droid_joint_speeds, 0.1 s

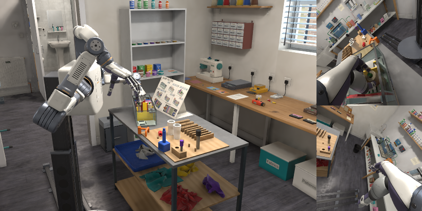R joints 132 96 -75 123 -79 107 -151, 320 -421 525, 0 0 -100, 100 0 0, 96, tips 15 -12 123, 21 106 124, 4 106 125, -13 107 122, -28 104 102. L joints -30 63 35 76 106 -90 -95, 313 595 132, 0 -3 -100, -41 91 -3, 19, tips 16 -23 124, 15 -69 125, 7 -45 63, -10 -43 56, -22 -42 51. Torso joints 833. Base. Camera 468 -1582 869, 0 95 -33, 100 0 -1

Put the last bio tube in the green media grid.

[0.00, -0.01, 0.00, 0.00, 0.00, 0.00, 0.01, 0.00, 0.000, 0.000, 0.000, 0.000, 0.000, 0.000, 0.000, 0.000, 0.000, 0.000, 0.000, 0.000, 0.000, 0.000, 0.000, -0.11, 0.05, 0.34, 0.14, 0.02, -0.21, 0.20, 0.73, 0.000, 0.020, 0.000, -0.001, -0.027, 0.000, -0.001, 0.005, 0.025, 0.001, 0.011, 0.021, -0.002, 0.010, 0.020, 0.000, 0.000, 0.000, 0.00]
